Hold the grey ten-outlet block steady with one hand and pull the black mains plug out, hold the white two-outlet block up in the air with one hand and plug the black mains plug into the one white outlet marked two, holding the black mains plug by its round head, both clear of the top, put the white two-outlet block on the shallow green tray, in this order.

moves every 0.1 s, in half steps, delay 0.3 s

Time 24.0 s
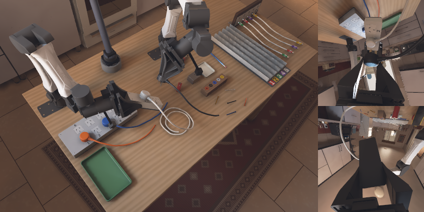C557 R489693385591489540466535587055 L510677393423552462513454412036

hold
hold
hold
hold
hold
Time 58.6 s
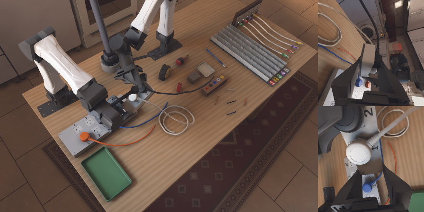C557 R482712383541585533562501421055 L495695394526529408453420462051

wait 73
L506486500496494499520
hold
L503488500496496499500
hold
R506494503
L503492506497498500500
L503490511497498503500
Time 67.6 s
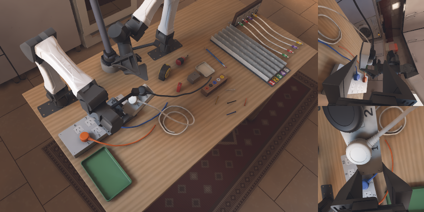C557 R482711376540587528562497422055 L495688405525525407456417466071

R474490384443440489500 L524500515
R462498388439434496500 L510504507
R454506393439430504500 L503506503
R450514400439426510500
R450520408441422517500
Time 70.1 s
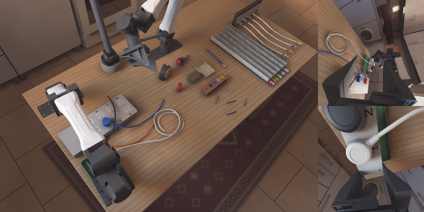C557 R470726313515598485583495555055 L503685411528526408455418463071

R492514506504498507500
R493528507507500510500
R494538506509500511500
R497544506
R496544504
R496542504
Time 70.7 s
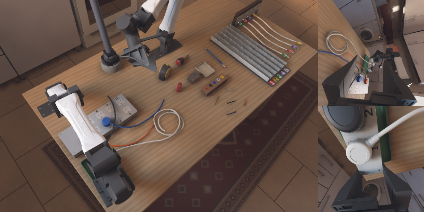C557 R471730313514598487583496555055 L503685411528526408455418463071

R496540501
R497534500499500504500
R499526499
R499518499
hold
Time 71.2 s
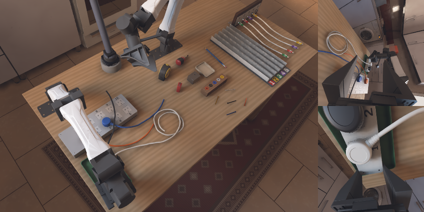C557 R470737313511599490583497555055 L503685411528526408455418463071

hold
R499506499
R499506499500502500513
hold
hold
hold
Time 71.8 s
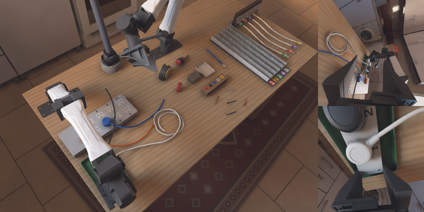C557 R471739313510599489583498555057 L503685411528526408455418463071

R500500500500500500500
R499496504503500500500
R499488507
R497478508
R496468510500500497500
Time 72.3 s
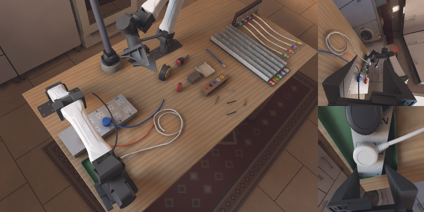C557 R470739313510599489583498555068 L503685411528526408455418463071

R494454511497500497500
R494432514493500493500
R496410516489500492500
R493394518486500489500
R493384518484500487500
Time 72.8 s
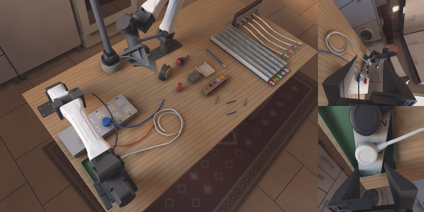C557 R470734314511599488583497555068 L503685411528526408455418463071

R492394520484500487500
R494416517487500490500
R496444513493500493500
R497470508
hold
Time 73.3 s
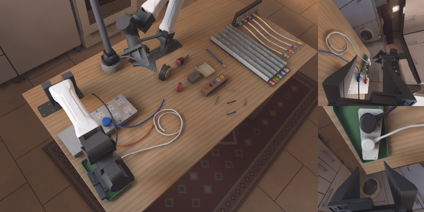C557 R469715316519596478583497556068 L503685411528526408455418463071

hold
hold
hold
hold
hold
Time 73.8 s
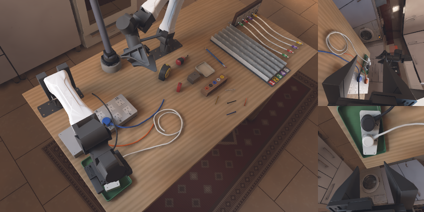C557 R468710317520595476583497556068 L503685411528526408455418463071

hold
hold
hold
hold
hold
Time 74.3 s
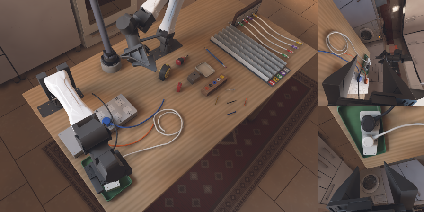C557 R468710317520595476583497556068 L503685411528527408455418463071

hold
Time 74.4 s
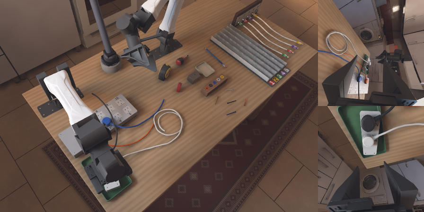C557 R468710317520595476583497556068 L503685411528527408455418463071

hold
hold
hold
hold
hold
hold
hold
hold
hold
R501494504
done
